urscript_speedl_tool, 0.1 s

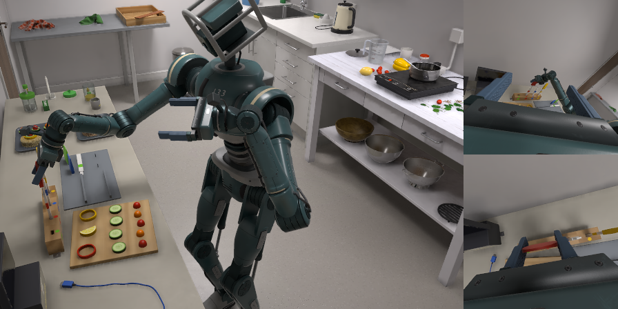R -637 766 1137, -49 84 -21, -39 0 92, 53. L -159 473 972, -99 7 16, 13 -32 94, 110. Base. Camera 1804, 0 51 86, 100 0 0

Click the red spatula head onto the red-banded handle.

speedl(in_tool([-0.018, 0.001, 0.032, 0.00, 0.00, 0.00]), a=5) # right
rq_move(164) # right
speedl(in_tool([0.000, 0.000, 0.000, 0.00, 0.00, 0.00]), a=5) # left
rq_move(0) # left
set_base([0.000, 0.000, 0.00])
